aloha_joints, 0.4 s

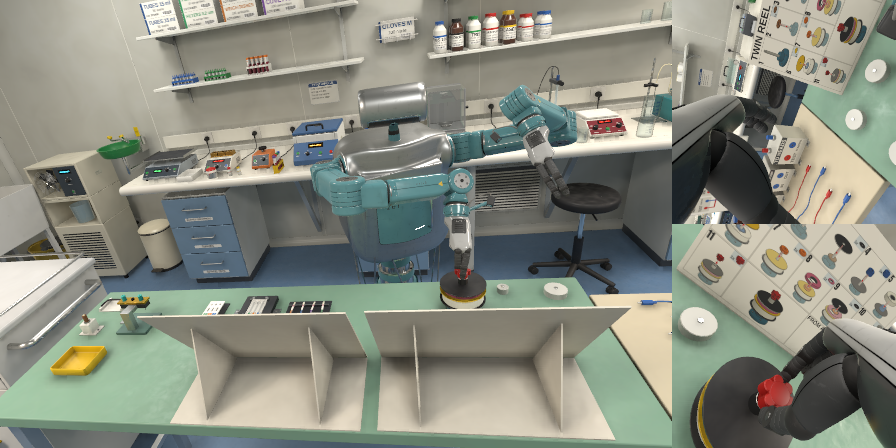R joints 110 6 -95 92 65 -102 113, 541 -7 122, 1 0 -100, 87 -50 0, 16, tips 14 25 124, 15 66 125, 7 45 63. L joints 115 48 -68 111 69 -97 19, 541 239 302, 23 41 -88, -88 48 0, 96, tips 16 26 115, 22 -120 115, 4 -120 117. Torso joints 226. Base. Camera 1305 -445 715, -88 15 -44, 24 96 -14
[2.012, 0.831, -1.188, 1.944, 1.201, -1.697, 0.336, 1.00, 0.016, 0.026, 0.115, 0.022, -0.120, 0.115, 0.004, -0.120, 0.117, 1.923, 0.099, -1.652, 1.602, 1.127, -1.775, 1.976, 0.16, 0.014, 0.025, 0.124, 0.015, 0.066, 0.125, 0.007, 0.045, 0.063, 0.226, 0.000, 0.000, 0.000]

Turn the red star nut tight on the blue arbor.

[2.009, 0.833, -1.189, 1.945, 1.200, -1.695, 0.336, 1.00, 0.016, 0.026, 0.115, 0.022, -0.120, 0.115, 0.004, -0.120, 0.117, 1.966, 0.001, -1.712, 1.459, 1.252, -1.840, 2.163, 0.00, 0.019, 0.041, 0.120, 0.017, 0.050, 0.120, 0.007, 0.045, 0.063, 0.226, 0.000, 0.000, 0.000]
